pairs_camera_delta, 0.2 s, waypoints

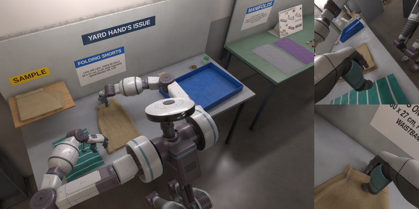R -443 -9 2025, -1 70 71, -58 -58 57, 36, tips 21 30 153, 30 86 155, 6 86 154. L -397 306 1662, -2 67 74, -81 43 -41, 49, tips 21 -23 153, 30 -93 155, 6 -93 155. Base. Camera 2328, 2 -68 -73

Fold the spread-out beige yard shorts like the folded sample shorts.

R: position x=+0 y=+3 z=+3 rotation rx=+0.1 ry=+0.0 rz=+0.0 grip=-2 thumb thumb_x=+1 thumb_y=+2 thumb_z=+0 index index_x=+0 index_y=-2 index_z=+0 middle middle_x=+0 middle_y=+0 middle_z=+0 | L: position x=+0 y=+0 z=+1 grip=+1 thumb thumb_x=+0 thumb_y=+0 thumb_z=+0 index index_x=+0 index_y=+0 index_z=+0 middle middle_x=+0 middle_y=+0 middle_z=+0 | base forward=+0 left=+0 turn_left=+0.0
